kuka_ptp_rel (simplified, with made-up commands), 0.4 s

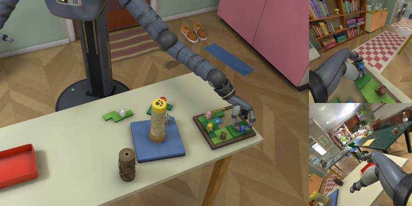R joints 35 29 -19 124 -140 61 -93, 565 -79 331, 31 90 -30, 95 -30 9, 96, tips 15 -12 123, 21 106 124, 4 106 125, -13 107 122, -28 104 102. L joints 26 48 27 45 5 -44 72, 484 850 51, 57 16 -81, 19 -98 -6, 17, tips 14 -31 124, 23 -61 124, 6 -65 125, -10 -43 56, -22 -42 51. Torso joints 653. Base. Camera 1342 635 1022, -68 -12 -73, -21 98 4

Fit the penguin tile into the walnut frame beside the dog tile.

L: PTP_REL {A1 0.48, A2 -0.10, A3 -0.25, A4 -1.36, A5 -0.24, A6 1.11, A7 0.00}
L: GRIP(2.5)
